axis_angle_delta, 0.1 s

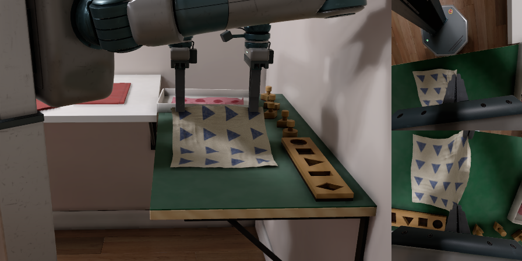R 491 -229 96, -2 -2 -100, 61 79 -3, 2. L 330 -106 96, -2 -3 -100, 62 79 -4, 2. Base. Camera -432 -1085 466, 60 72 -33, 77 -64 1

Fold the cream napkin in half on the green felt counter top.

right position: 2.8 3.3 4.2; rotation: -0.40 -0.51 0.77 0.7; gripper: 0.3
left position: 2.7 3.2 4.2; rotation: 0.59 -0.39 0.71 0.7; gripper: 0.3
base: 0.0 0.0 0.0
